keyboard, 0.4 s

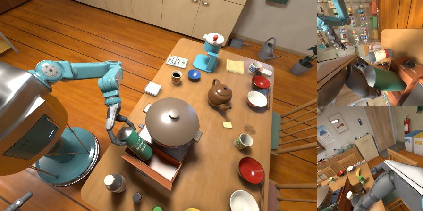R -280 462 -49, 69 47 56, 54 18 -82, 96, tips 15 -12 123, 21 106 124, 4 106 125. L -101 591 218, 70 59 -41, 50 2 87, 59, tips 14 -10 124, 21 -85 125, 3 -83 125. Camera 780, 4 85 53, 100 -5 0

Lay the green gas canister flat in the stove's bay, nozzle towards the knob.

L> d19 f34 s10 j3 x15
